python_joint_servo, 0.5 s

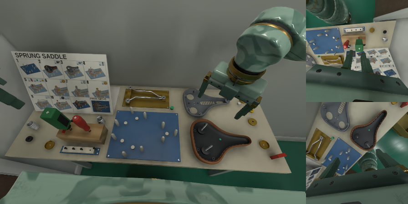R joints 102 50 -96 129 -119 106 -98, 357 -183 274, -1 0 -100, -60 -80 1, 110. L joints 135 94 -111 138 146 -127 73, 287 372 336, 6 -3 -100, 30 96 -1, 24. Torso joints 379. Base. Camera 123 5 615, 56 4 -83, 6 -100 0
right.servo_j([1.784, 0.864, -1.667, 2.250, -2.086, 1.842, -1.706])
right.gripper.move(0.110)
left.servo_j([2.357, 1.648, -1.934, 2.407, 2.548, -2.212, 1.276])
left.gripper.move(0.024)
torso.move(0.379)
base.move(0.000, 0.000, 0.000)

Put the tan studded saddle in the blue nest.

right.servo_j([1.615, 0.905, -1.699, 2.290, -2.249, 1.771, -1.303])
left.servo_j([2.359, 1.989, -2.237, 2.485, 2.088, -2.067, 0.771])
torso.move(0.377)
